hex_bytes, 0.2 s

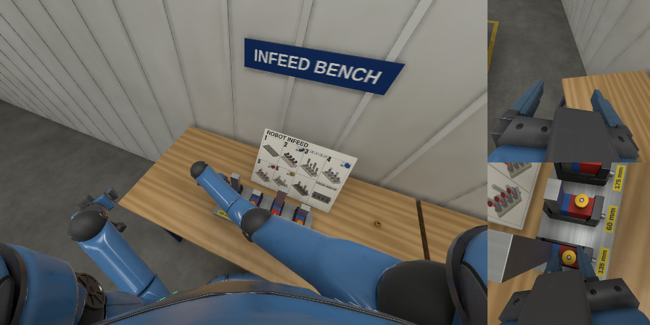R -59 767 394, 50 87 -2, -4 0 -100, 32. L -517 586 274, -56 60 57, 68 -5 73, 94. Base. Camera 851, 0 79 61, 100 0 0

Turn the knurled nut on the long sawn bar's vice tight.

7F87FE8048EB81A6838EB800800800800800800000800800800
